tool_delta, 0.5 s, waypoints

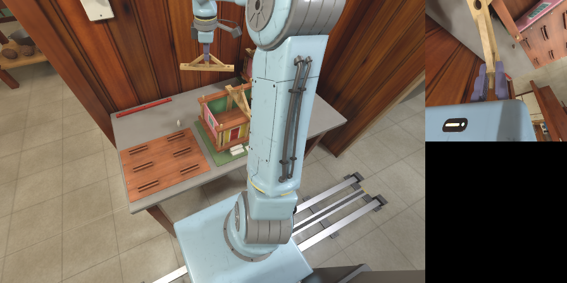R -20 340 588, 0 100 0, -5 0 -100, 13. Base. Camera 611, 0 81 58, 100 0 0

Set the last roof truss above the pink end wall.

R510577495500500576487 B500500500
